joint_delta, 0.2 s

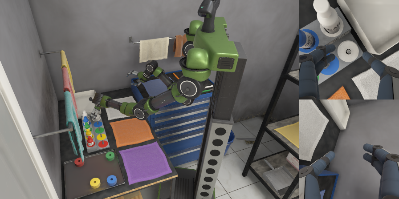R joints 16 -6 135 2 -100 -3, 538 -340 231, 91 -19 -37, 37 -8 93, 60, tips 0 -39 146, 12 38 147, -12 38 147. L joints -19 41 48 42 -62 81, 744 -75 67, 41 -9 -91, -13 -99 4, 58, tips 0 38 146, 12 -37 146, -12 -38 147. Torso joints 713. Base. Camera 134 1126 1104, 14 -81 -58, -99 -17 0

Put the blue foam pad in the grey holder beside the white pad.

R500500501500500500499t500500501i500500500m500500500 L504418682450431592503t500502500i500498500m500500500 B500500500
